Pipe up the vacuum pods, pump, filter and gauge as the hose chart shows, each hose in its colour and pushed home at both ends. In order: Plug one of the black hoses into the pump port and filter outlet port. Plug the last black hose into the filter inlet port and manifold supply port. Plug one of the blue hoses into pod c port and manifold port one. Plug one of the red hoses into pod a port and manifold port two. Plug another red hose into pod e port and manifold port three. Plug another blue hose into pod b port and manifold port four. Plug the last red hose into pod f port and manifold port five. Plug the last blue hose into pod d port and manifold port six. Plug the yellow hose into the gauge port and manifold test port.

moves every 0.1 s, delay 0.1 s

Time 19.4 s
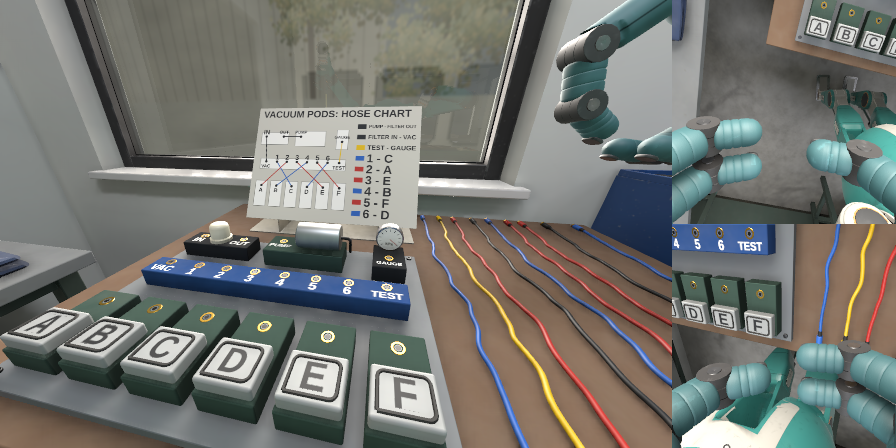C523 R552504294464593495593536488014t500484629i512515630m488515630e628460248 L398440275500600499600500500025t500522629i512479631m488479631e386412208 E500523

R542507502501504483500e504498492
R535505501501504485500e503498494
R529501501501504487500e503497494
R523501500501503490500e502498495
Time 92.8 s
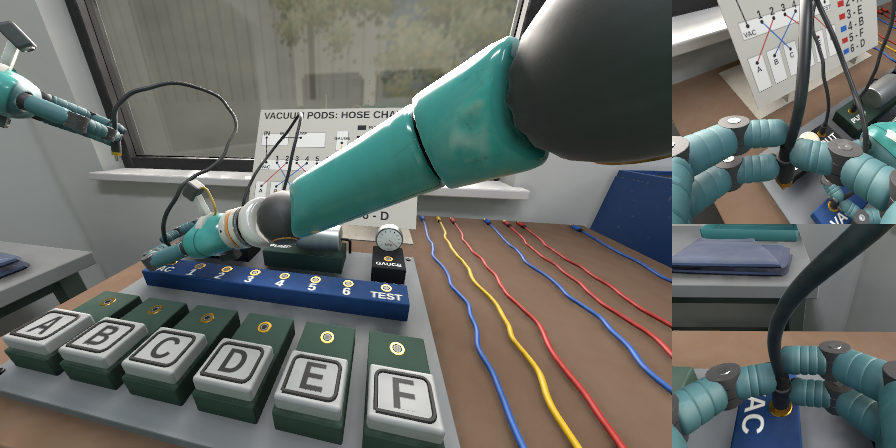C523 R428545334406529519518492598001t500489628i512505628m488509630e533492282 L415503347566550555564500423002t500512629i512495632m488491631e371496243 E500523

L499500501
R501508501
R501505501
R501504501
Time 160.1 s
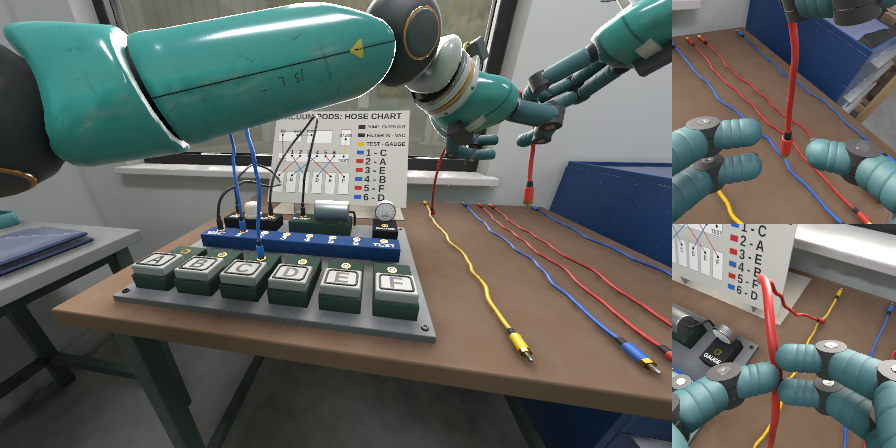C523 R577490351468558575592500539000t500489630i512504631m488503631e630451242 L564507335584540537550474417025t500521630i512479631m488480631e447498283 E500523

L500501500
L500501500500500500500e501504498
hold
hold
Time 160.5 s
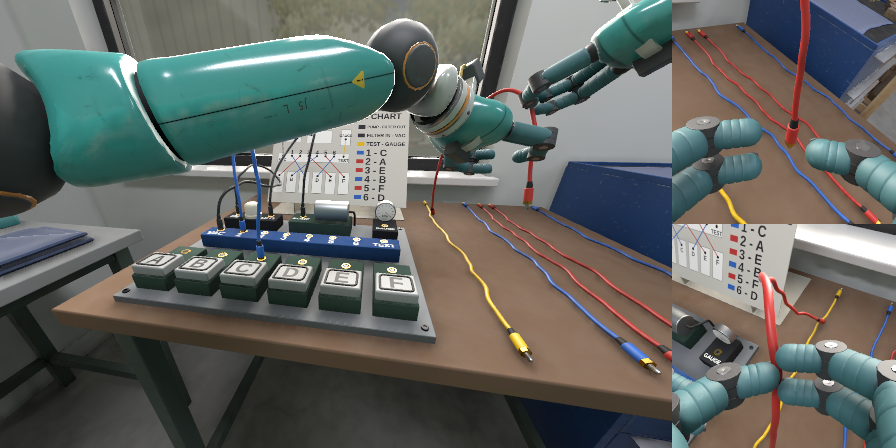C523 R577490351469558575592500538000t500489630i512504631m488503631e630451242 L564510335584540537549475417025t500521630i512479631m488480631e448501283 E500523

L500499500
hold
hold
L499499499
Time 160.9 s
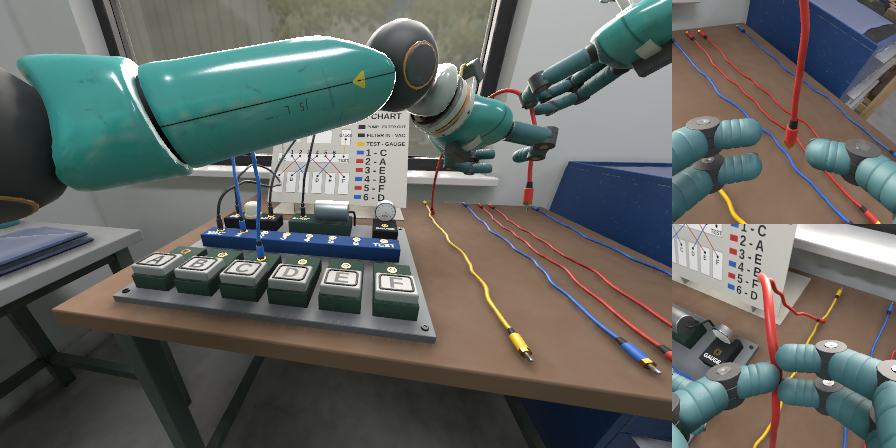C523 R577490351469558575592500538000t500489630i512504631m488503631e630451242 L564510335584540538549475417025t500521630i512479631m488480631e448501282 E500523

hold
hold
hold
hold
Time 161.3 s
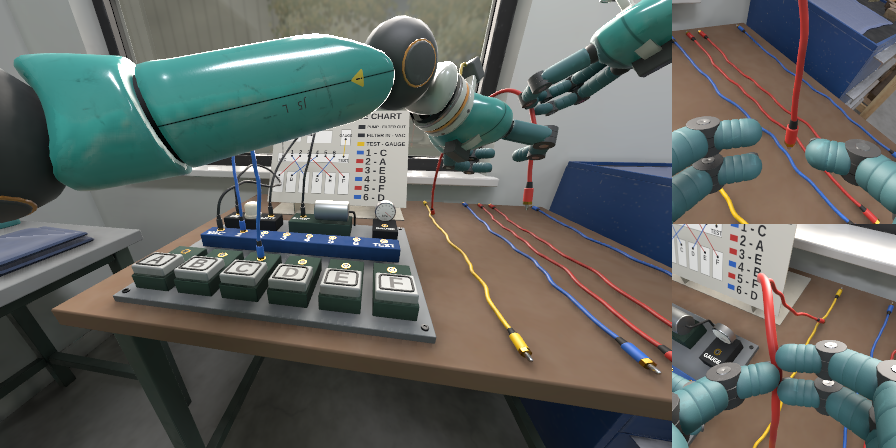C523 R577490351469558575592500538000t500489630i512504631m488503631e630451242 L563510335584540538550475417025t500521630i512479631m488480631e447501283 E500523

hold
hold
L510509501502502498500
L520517501505504495500
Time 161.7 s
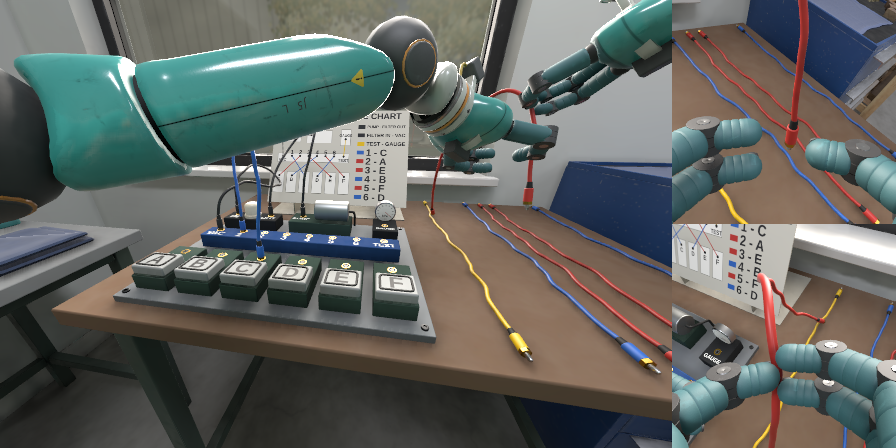C523 R577490351469558575592500538000t500489630i512504631m488503631e630451242 L563510335584540538550475417025t500521630i512479631m488480631e447501283 E500523

L522518502505504495500
L520514503504503496500
L518511503503502497500
L516509504502501498500
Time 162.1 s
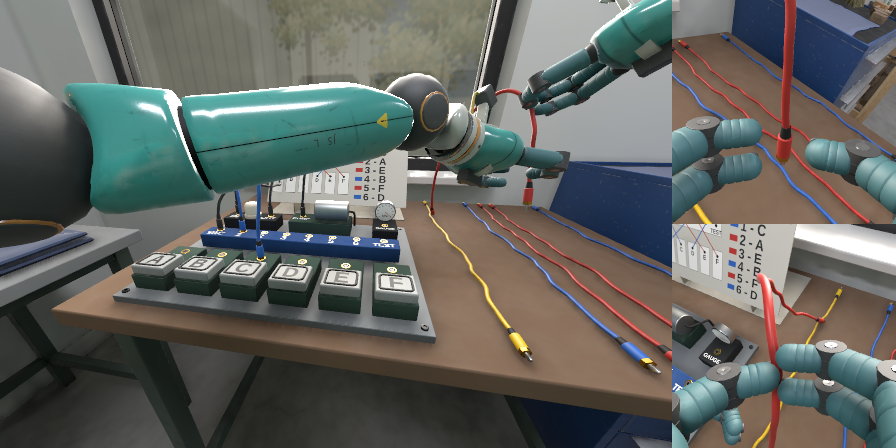C523 R577491351469558575592500538000t500489630i512504631m488503631e630451242 L572516335588532535543477413025t500521630i512479631m488480631e454503280 E500523

L514506505
L512505505
L507502503
hold
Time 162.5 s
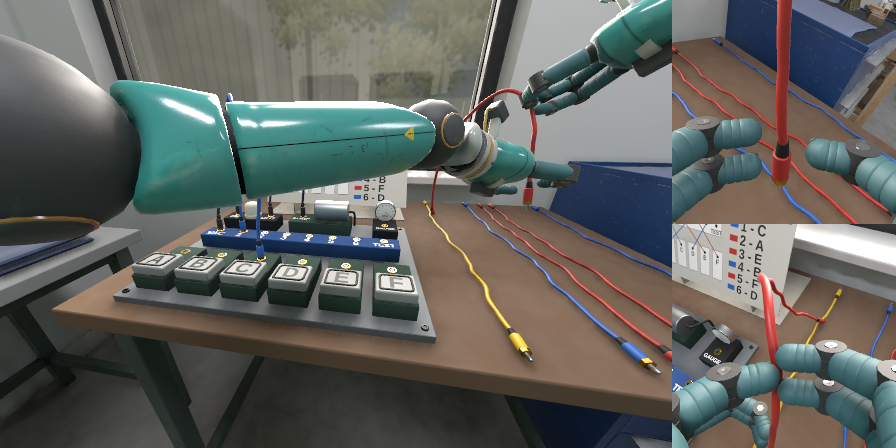C523 R577490351469558575592500538000t500489630i512504631m488503631e630451242 L579519337589530535542478412025t500521630i512479631m488480631e462502279 E500523

L500500500
hold
hold
hold
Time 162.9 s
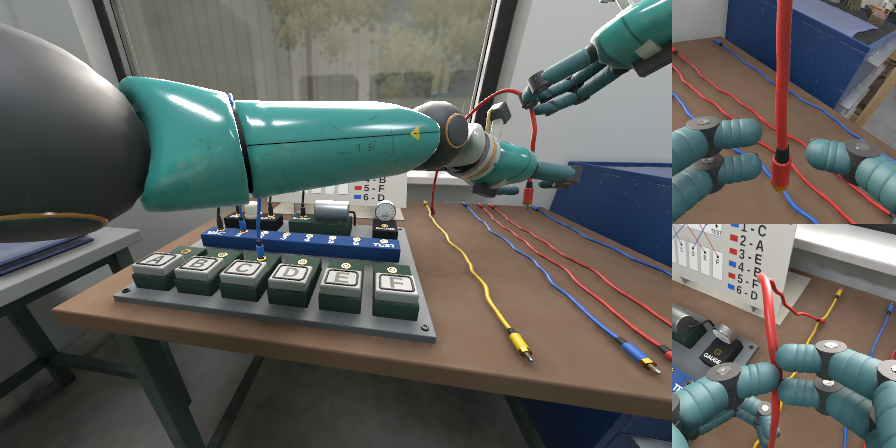C523 R577490351469558575592500538000t500489630i512504631m488503631e630451242 L579519337589530535542478412025t500521630i512479631m488480631e462501279 E500523

hold
L500501499
hold
hold
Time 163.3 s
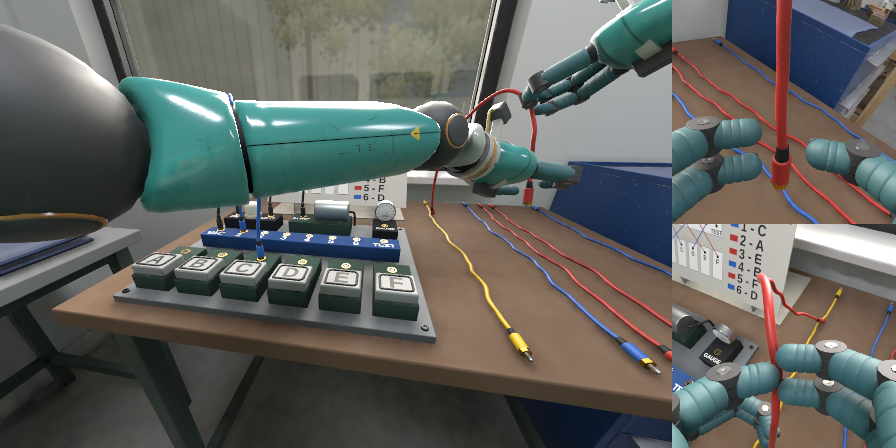C523 R577491351468558575592500538000t500489630i512504631m488503631e630451242 L579520337589530535542478412025t500521630i512479631m488480631e462501279 E500523

hold
L500500501
L500500501501500500500t500495500i500504500m500504500
Li500505500m500505500
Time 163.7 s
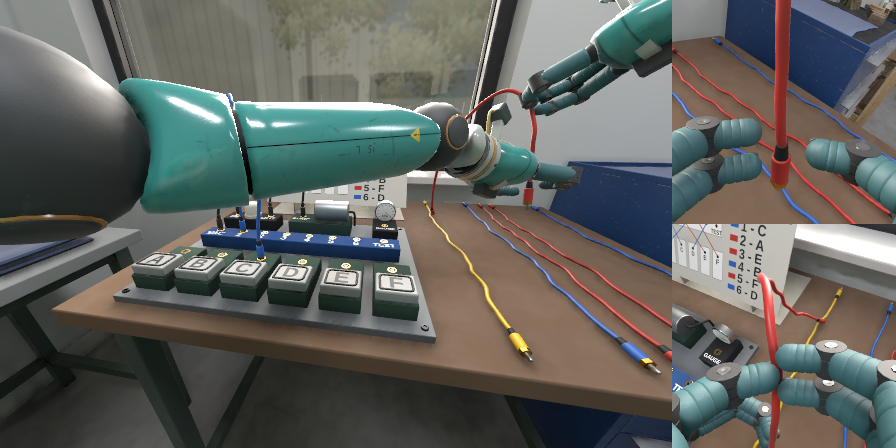C523 R577491351469558575592500538000t500489630i512504631m488503631e630451242 L579520337589530535542478412025t500521630i512479631m488480631e462501279 E500523

Lt500495500i500505500m500505500
Lt500497500i500505500m500505500
Lt500497500i500505500m500505500
Li500505500m500505500
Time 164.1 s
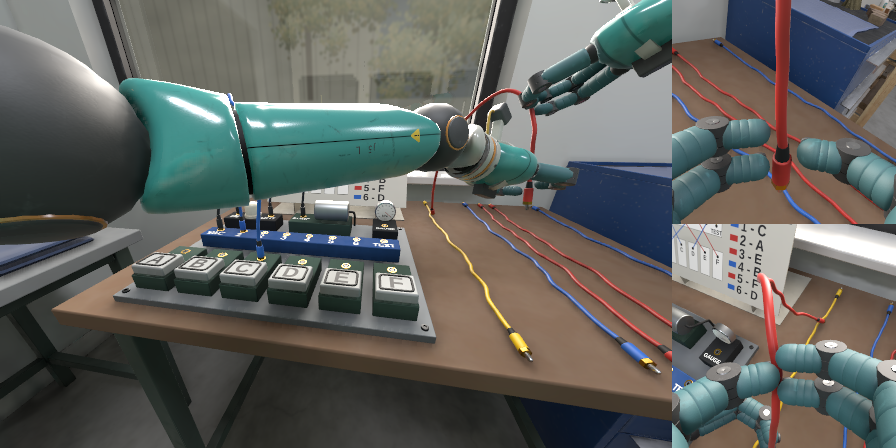C523 R577491351469558575592500538000t500489630i512504631m488503631e630451242 L579520337589530535542479412014t500516630i512485631m488485631e462501279 E500523

Lt500497500i500505500m500505500
Lt500496500i500505500m500505500
Lt500496500i500505500m500505500
Lt500501499i500505499m500500499
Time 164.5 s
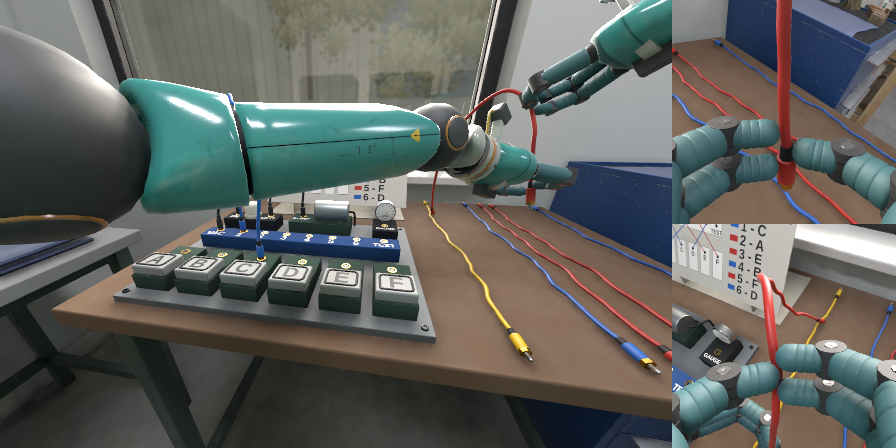C523 R577491351469558575592500538000t500489630i512504631m488503631e630451242 L579520337589530535542479412006t500513630i512490631m488490631e462501279 E500523

Li500506499
Li500506499
Li500506499
Li500506499
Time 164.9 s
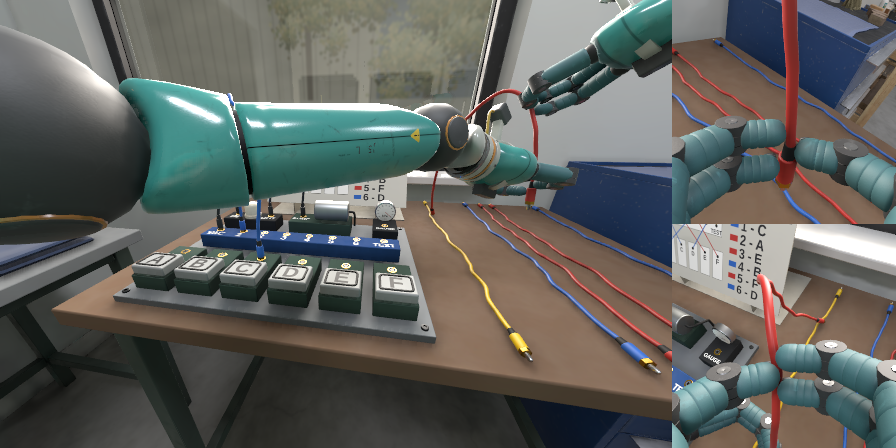C523 R577491351469558575592500538000t500489630i512504631m488503631e630451242 L579520337589530535542479412006t500515630i512494631m488490630e462501279 E500523

Lt500496499i500502499m500501500
Lt500494497i500503497m500503499
hold
hold
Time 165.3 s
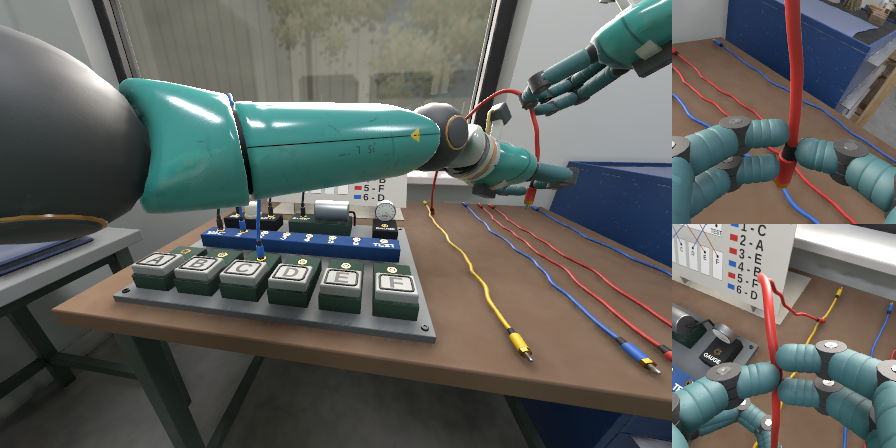C523 R577491351469558575592500538000t500489630i512504631m488503631e630451242 L579520338589530535542478412005t500515630i512495632m488491630e462501279 E500523

Li500504498
hold
Rt500505496i500497497m500497497 Lt500492496i500506497m500504498
Rt500499498i500505499m500506499 Lt500489494i500509495m500507496
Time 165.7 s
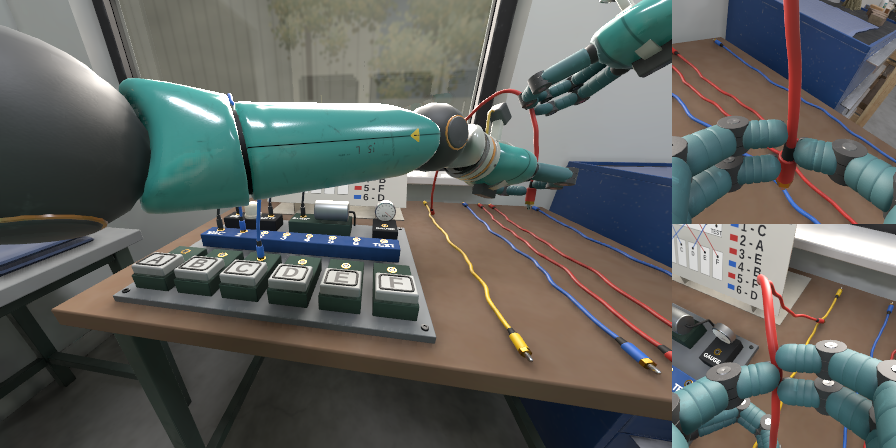C523 R577491351469558575592500538000t500489630i512504631m488503631e630451242 L579520338589530535542478412004t500514630i512494631m488491630e462501279 E500523

Rt500492500i500514500m500515500 Lt500488493i500510494m500508496
Rt500490501i500515500m500516500
Rt500491501i500513500m500513500
Ri500507500m500506500 Lt500488493
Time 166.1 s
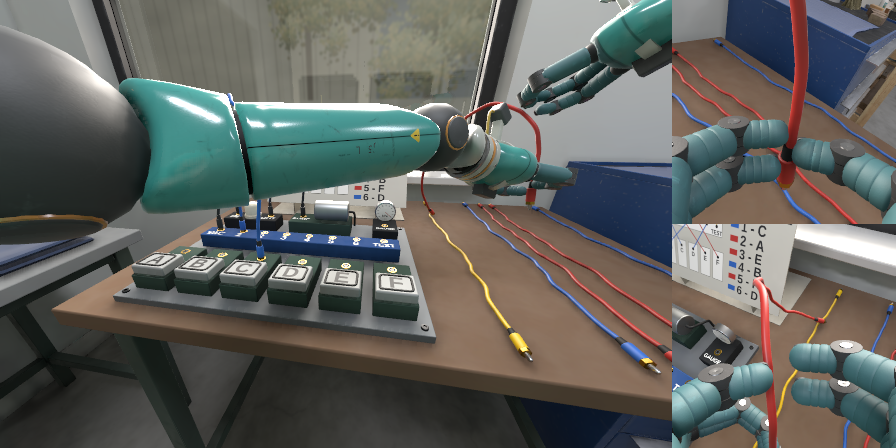C523 R577490351468558575592500539014t500483629i512514630m488514631e630451242 L579520337589530535542478412003t500513630i512495631m488491630e462501279 E500523

Rt500498500i500503500
hold
Li500510494m500509495
hold
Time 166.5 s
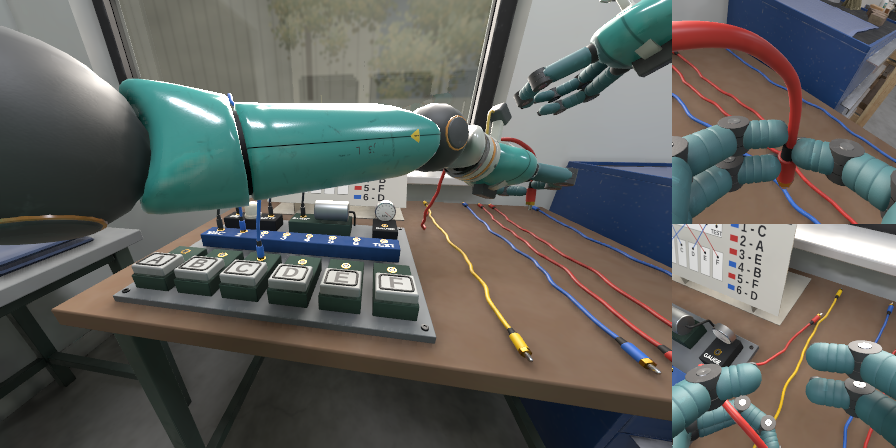C523 R577490351468558575592500538025t500478629i512521630m488520630e630451242 L579520337589530535542478412003t500513630i512495631m488491630e462501279 E500523

hold
hold
hold
Re502506499
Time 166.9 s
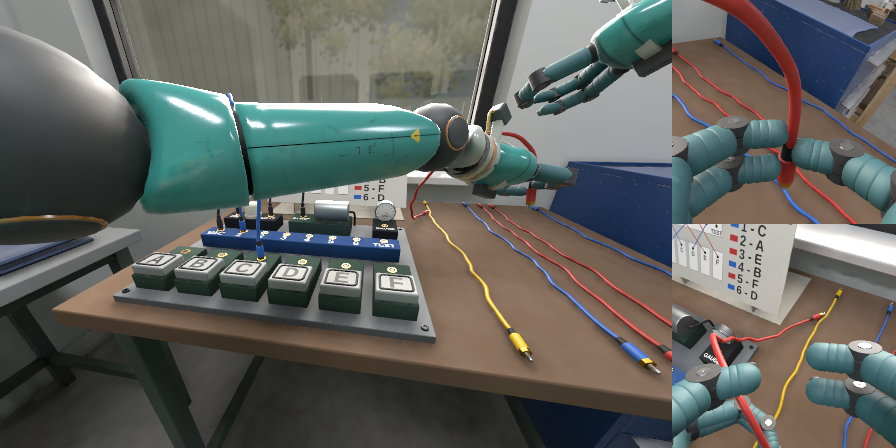C523 R577490351468558575592500538025t500478630i512521630m488520630e630451242 L579520337589530535542478412003t500513630i512495631m488491630e462501279 E500523

Re503512500
Re503515501
Re503516501
Re503516500
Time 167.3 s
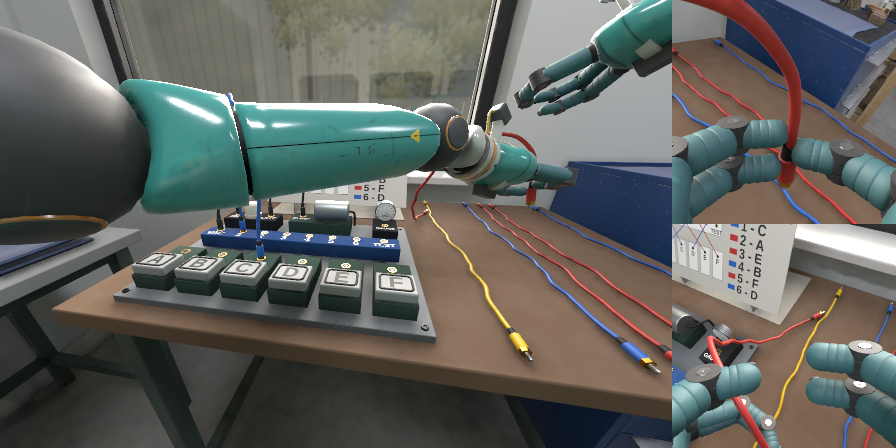C523 R577490351469558575592500539025t500478630i512521630m488520630e631455242 L579520337589530535542478412003t500513630i512495631m488491630e462502279 E500523

R500500500e502516501
Re502517501
Re501519502
Re501521502
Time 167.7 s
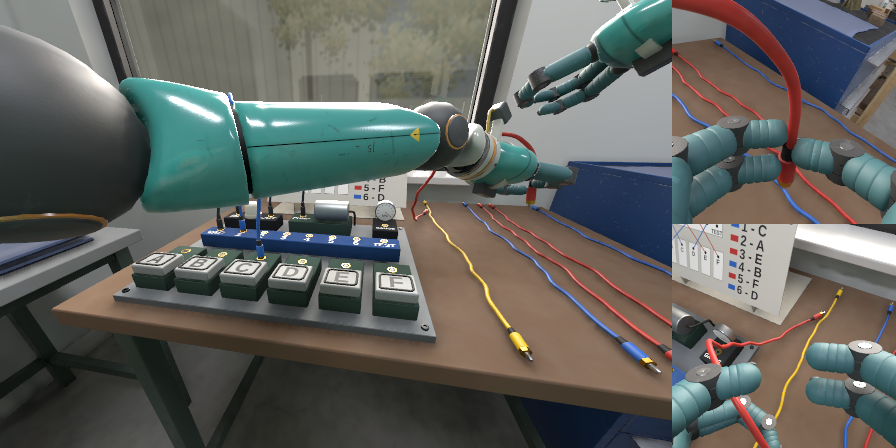C523 R577490351469558575592500539025t500478630i512521630m488520630e632462243 L579519337589530535542479412003t500513630i512494631m488491630e462501279 E500523

Re500521502 Li500511494
R500501500500499501500e499523503
Re498524503
R500502500500500500500e497526505
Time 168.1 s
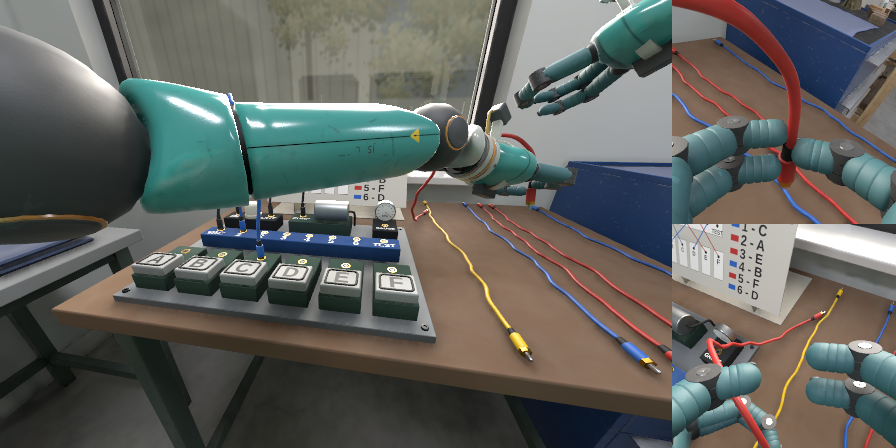C523 R577490351468557575592500539025t500478630i512521630m488520630e632471244 L579520338589530535542479412003t500513630i512494631m488491630e462501279 E500523

Re495527506
R503497492501500501500e500519496
R510489479502500502500e510501478
R513491471504499503500
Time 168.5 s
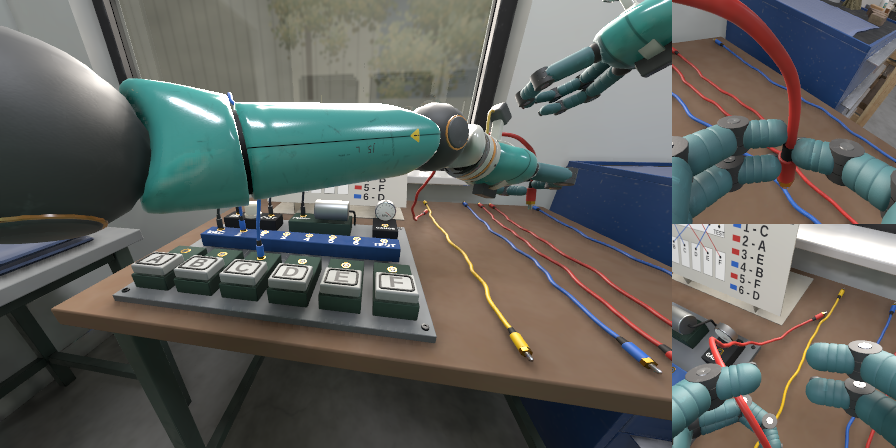C523 R577490350467557576592501539025t500478630i512521630m488520630e631481244 L579520337589530535542479412003t500513630i512494631m488491630e462501279 E500523

R513496470507498505500
R511506474508498507500
R510513477510497509500
R509519478512497510500
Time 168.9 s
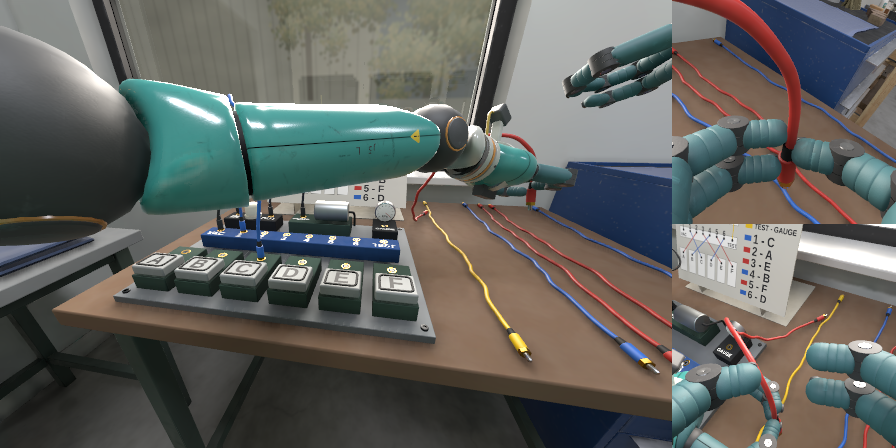C523 R582489338462548579591503541025t500478630i512521630m488520630e638479227 L579520337589530535542478412003t500513630i512494631m488491630e462501279 E500523

R510521478512497510500
R513523478510498508500e498538463 L498490498499501502500
R516524478507499505500 L492474494497501505500
R519525477503501502500 L488462491497501508500
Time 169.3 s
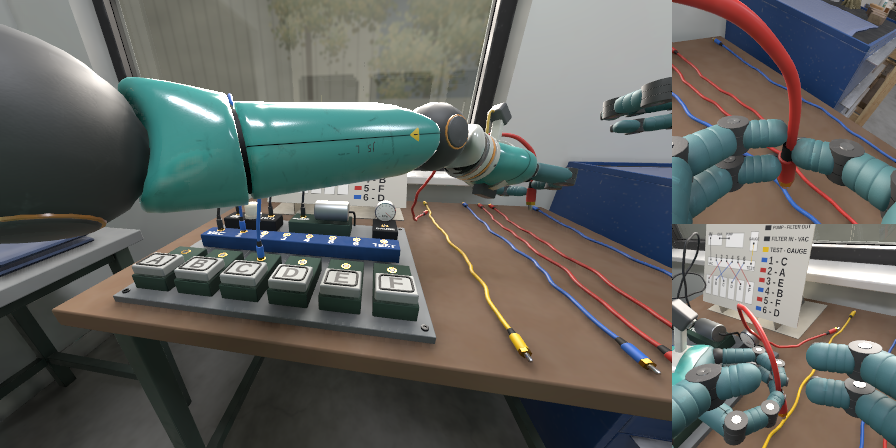C523 R587497329453528584588508546025t500478630i512521630m488520630e639490210 L579519337589531534542478412003t500513630i512494631m488491630e462501280 E500523

R522527475498502498500 L487460490496501509500
R525527475495503495500 L488460490496501509500
R528528474492504492500 L488459490496501509500
R530528474490505491500 L488460490496501508500
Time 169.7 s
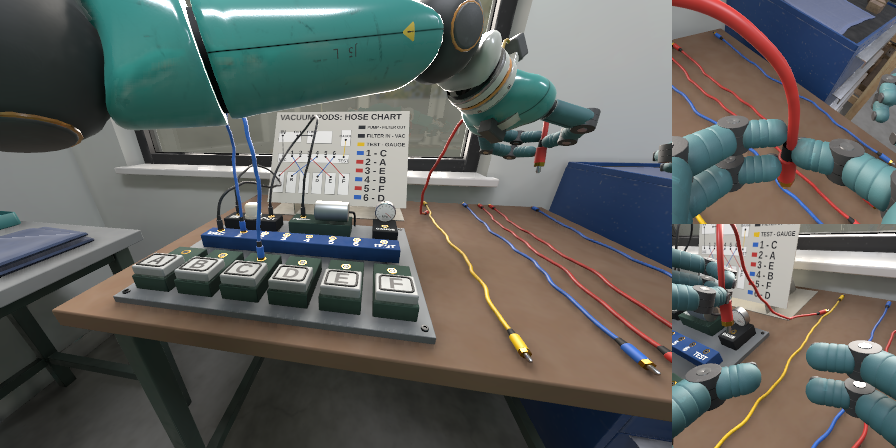C523 R596508318456529585590507544025t500478630i512521630m488520630e637498196 L573503333584543531543479412003t500513630i512494632m488491630e456489285 E500523

R530527474489506491500 L488461490496501508500
R524521480492505493500 L488461490496501508500
R511510490496502496500 L488462490497501508500
L489463491497502508500
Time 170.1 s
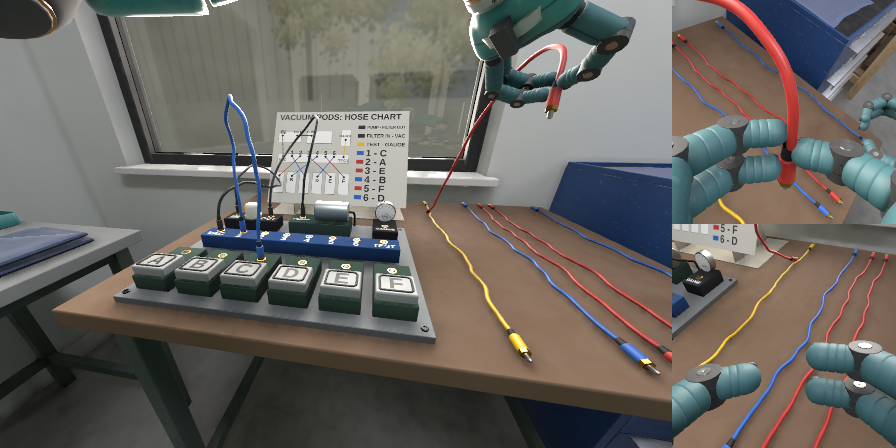C523 R608519308467545583593501536025t500478630i512521630m488520630e637492185 L568486329579555528545480413003t500513630i512494632m488491630e454475288 E500523

L489464491497502508500e505471500
L490464491497501508500
L490466492497501507500
L492466492497501506500
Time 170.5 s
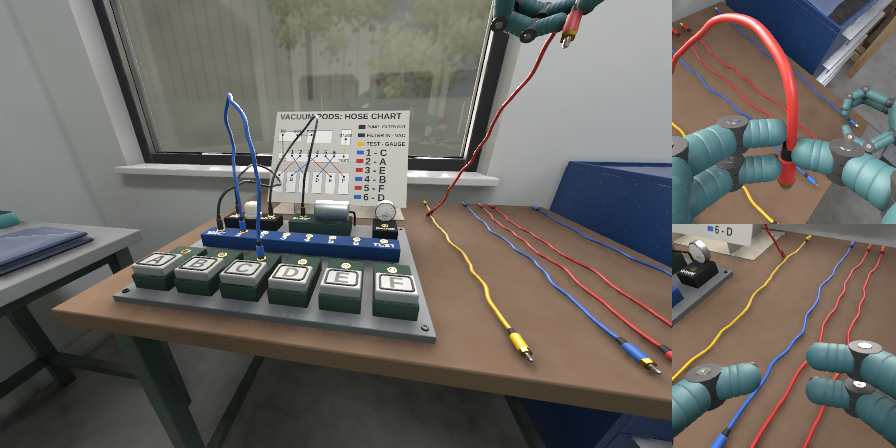C523 R609520307468547582593500536025t500478630i512521630m488520630e637491185 L563471325572566524546481413003t500513630i512494632m488491630e455461287 E500523

L493472494497500505500
L495476496498500503500
L497480498
L499483499500500501500
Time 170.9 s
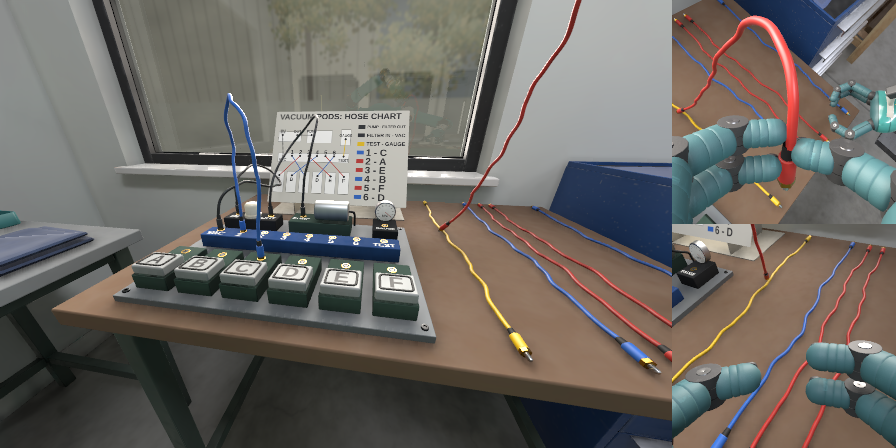C523 R609520307468547582593500536025t500478630i512521630m488520630e637491185 L560458322567571521547481414003t500513630i512494632m488491630e458450285 E500523

L500484499
L500485500
L500485500
L500489500
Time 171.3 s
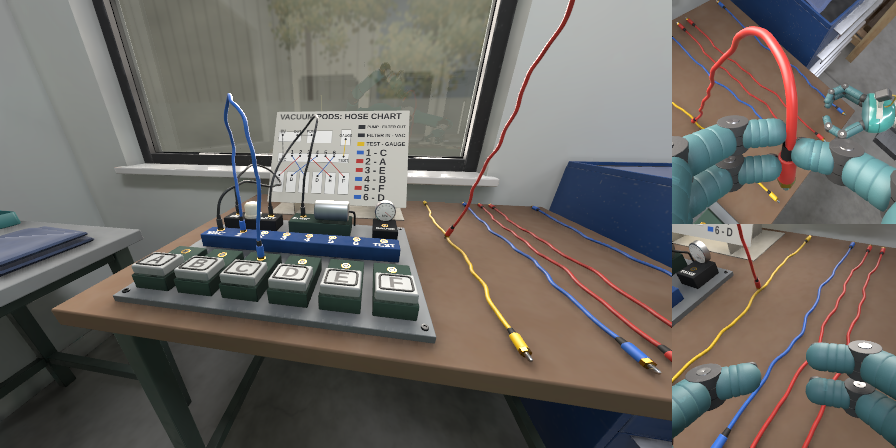C523 R609519307468547582593500536025t500478630i512521630m488520630e637491185 L559451322566572521547482414003t500513630i512494632m488491630e460445283 E500523

L500494500
L500499500
hold
hold
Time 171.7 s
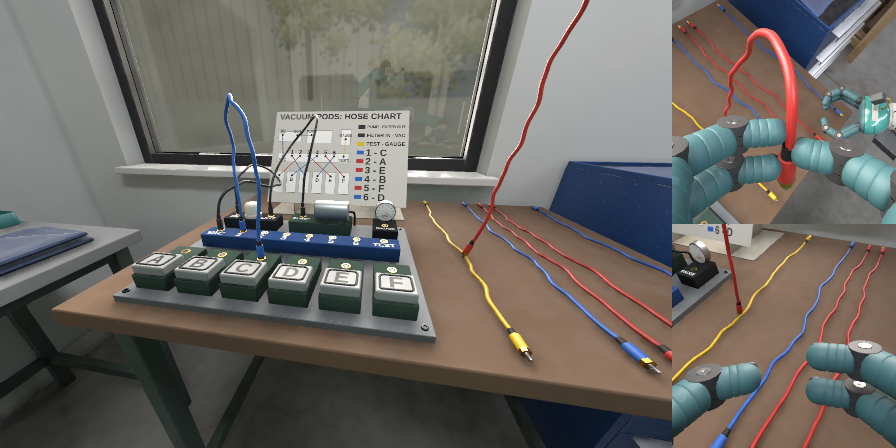C523 R609520307468547582593500536025t500478630i512521630m488520630e637491185 L559448322566572521547482414003t500513630i512494632m488491630e461443283 E500523

hold
hold
hold
hold
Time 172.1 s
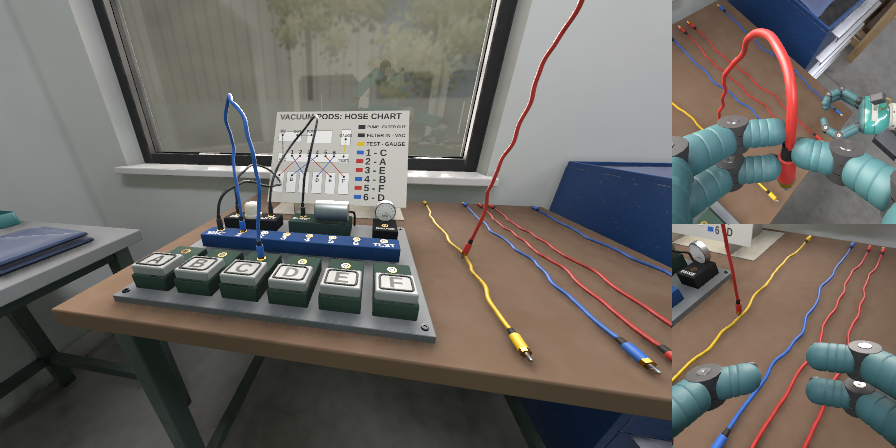C523 R609519307468547582593500536025t500478630i512521630m488520630e637491185 L559448322566572521547482414003t500513630i512494632m488491630e461443283 E500523

hold
hold
hold
hold
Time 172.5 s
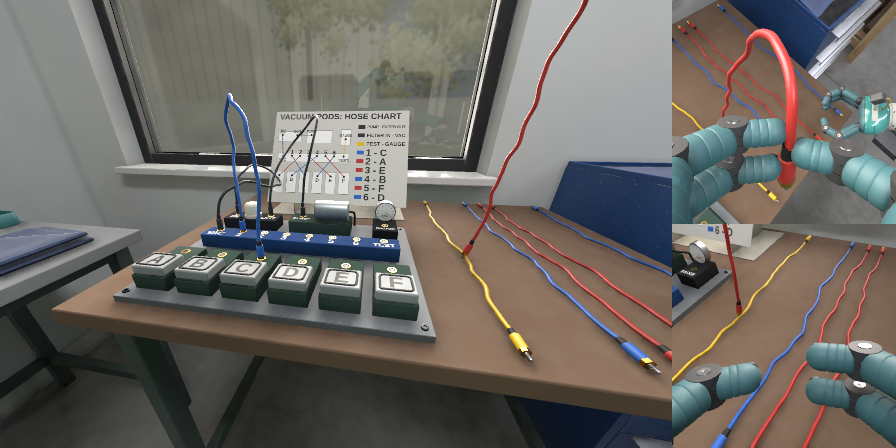C523 R609519307468547582593500536025t500478630i512521630m488520630e637491185 L559448322566572521547482414003t500513630i512494632m488491630e461443283 E500523

hold
R486515512503499504500
R472529523506498509500
R467534528507498511500
